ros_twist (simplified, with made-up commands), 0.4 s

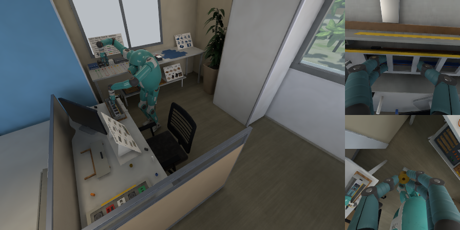R 279 -397 1100, 0 -1 -100, -86 -50 1, 13, tips 0 -15 145, 12 16 146, -12 15 145. L 534 48 788, 17 -5 -98, 27 96 0, 60, tips 0 39 145, 12 -38 147, -12 -38 147. Base. Camera 1046 1505 1815, -54 -52 -66, -67 74 -3

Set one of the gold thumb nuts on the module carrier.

right_twist: {linear: {x: 0.000, y: 0.000, z: 0.000}, angular: {x: 0.00, y: 0.00, z: 0.00}}
right_gripper: {position: 0.000}
right_thumb: {thumb_x: 0.000, thumb_y: 0.000, thumb_z: 0.000}
right_index: {index_x: 0.000, index_y: 0.000, index_z: 0.000}
right_middle: {middle_x: 0.000, middle_y: 0.002, middle_z: 0.003}
left_twist: {linear: {x: 0.000, y: 0.000, z: -0.002}, angular: {x: 0.00, y: 0.00, z: 0.00}}
left_gripper: {position: 0.067}
left_thumb: {thumb_x: 0.000, thumb_y: 0.062, thumb_z: 0.012}
left_index: {index_x: 0.000, index_y: -0.053, index_z: 0.007}
left_middle: {middle_x: 0.000, middle_y: -0.055, middle_z: 0.007}
cmd_vel: {linear: {x: 0.000, y: 0.000}, angular: {z: 0.000}}
